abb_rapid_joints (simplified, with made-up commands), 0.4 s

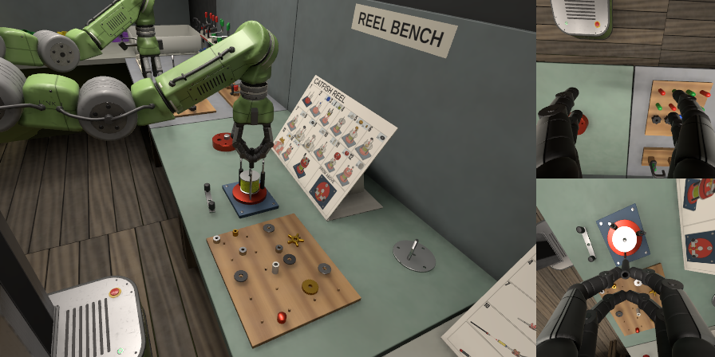R joints 1 16 47 52 115 153 134, 587 -206 186, 0 0 -100, 94 -34 0, 7, tips 19 -11 146, 18 12 146, -18 6 144, -18 -5 144. L joints 26 -18 80 55 108 162 -7, 444 373 199, 0 0 -100, -1 100 0, 126, tips 18 74 147, 18 -74 147, -18 -74 147, -18 74 147. Torso joints 781. Base. Camera 315 -826 588, 38 73 -57, 90 -42 6
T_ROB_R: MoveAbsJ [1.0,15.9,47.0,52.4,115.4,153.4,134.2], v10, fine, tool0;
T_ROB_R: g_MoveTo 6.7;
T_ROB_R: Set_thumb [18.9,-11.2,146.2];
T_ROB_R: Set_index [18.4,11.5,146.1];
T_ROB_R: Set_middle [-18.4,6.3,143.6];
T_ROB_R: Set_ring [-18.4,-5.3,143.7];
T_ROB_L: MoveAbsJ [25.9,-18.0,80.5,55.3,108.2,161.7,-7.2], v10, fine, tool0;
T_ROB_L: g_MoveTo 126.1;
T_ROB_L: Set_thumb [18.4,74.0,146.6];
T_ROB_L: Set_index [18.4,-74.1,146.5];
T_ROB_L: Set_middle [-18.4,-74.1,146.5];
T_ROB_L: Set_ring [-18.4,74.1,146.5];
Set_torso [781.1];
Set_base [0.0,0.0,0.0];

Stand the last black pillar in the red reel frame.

T_ROB_R: MoveAbsJ [1.2,16.5,40.3,56.4,119.8,148.2,138.5], v80, fine, tool0;
T_ROB_R: g_MoveTo 0.0;
T_ROB_R: Set_thumb [18.8,-1.2,141.4];
T_ROB_R: Set_index [18.4,-5.1,139.4];
T_ROB_R: Set_middle [-18.4,-2.0,139.3];
T_ROB_R: Set_ring [-18.4,3.1,139.5];
Set_base [0.0,0.1,0.0];
